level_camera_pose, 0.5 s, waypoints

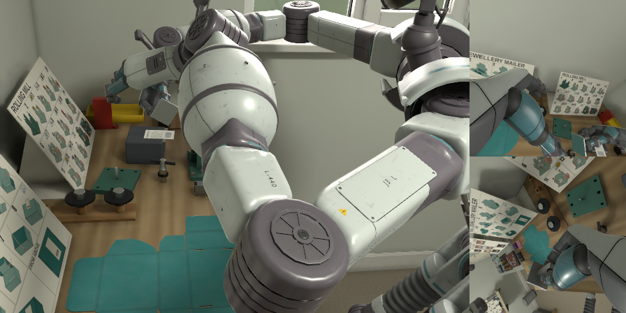R -157 496 1195, 38 -2 -93, -42 89 -19, 0, tips 21 47 153, 25 74 155, 7 53 147. L -159 373 1004, -11 65 75, 96 -14 25, 119, tips 21 14 152, 33 -129 154, 9 -130 154. Base. Camera 758, 2 47 88, 100 -5 0
R461624549538498407458589481000t500500500i500500500m500500500 L460593501489565575596486525119t500500500i500500500m500500500 B500500500

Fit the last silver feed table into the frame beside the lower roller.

Rt495525490i504472488 L461593503490565576596486524119
